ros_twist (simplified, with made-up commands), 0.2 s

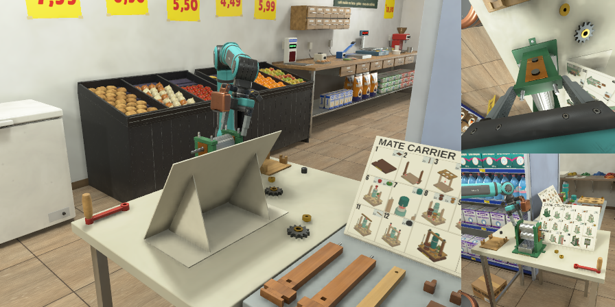R 618 -232 1023, 10 -26 -96, 93 35 0, 92. Base. Camera 1889 -863 1401, -85 42 -31, 44 90 0

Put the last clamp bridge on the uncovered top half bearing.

twist: {linear: {x: 0.000, y: 0.000, z: -0.002}, angular: {x: 0.00, y: 0.00, z: 0.00}}
gripper: {position: 0.102}
cmd_vel: {linear: {x: 0.000, y: 0.000}, angular: {z: 0.00}}
